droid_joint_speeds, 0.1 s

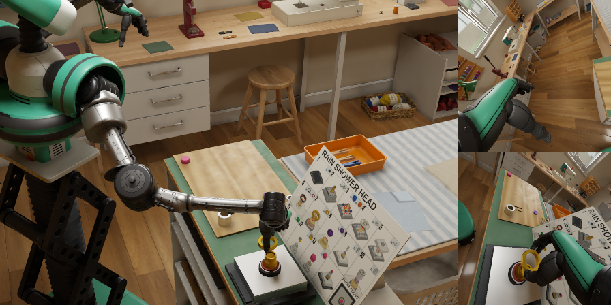R joints -43 50 68 64 96 -91 -89, 134 -694 144, 1 1 -100, 87 49 1, 45, tips 15 16 124, 24 76 125, 6 76 125, -10 42 56, -22 41 51. L joints 77 36 -53 117 54 -108 62, 453 88 404, 0 0 -100, -100 0 0, 96, tips 15 12 123, 21 -106 124, 4 -106 125, -13 -107 122, -28 -104 102. Torso joints 390. Base. Camera -844 -1313 1189, 66 50 -56, 61 -80 0

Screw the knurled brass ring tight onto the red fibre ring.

[0.09, 0.10, -0.12, -0.30, -0.01, -0.01, -0.27, 0.69, 0.000, 0.000, 0.000, 0.000, 0.000, 0.000, 0.000, 0.000, 0.000, 0.000, 0.000, 0.000, 0.000, 0.000, 0.000, 0.00, 0.01, 0.01, 0.02, 0.01, -0.01, 0.01, 0.00, 0.000, 0.000, 0.000, 0.000, 0.000, 0.000, 0.000, 0.000, 0.000, 0.000, 0.000, 0.000, 0.000, 0.000, 0.000, 0.000, 0.000, 0.000, 0.00]
